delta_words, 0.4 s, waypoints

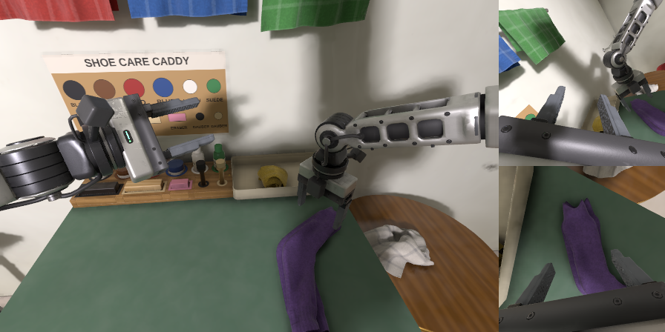R 164 421 397, 1 100 0, 67 -1 -74, 90. L -82 170 353, 81 0 58, 39 75 -54, 52. Base. Head -8 36. Camera 1265, 0 59 81, 100 0 0

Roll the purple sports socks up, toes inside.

R right 5 down 6 near 6 cw 2 tipleft 1 L tipaway 5 tipleft 3 B500500500 E500500
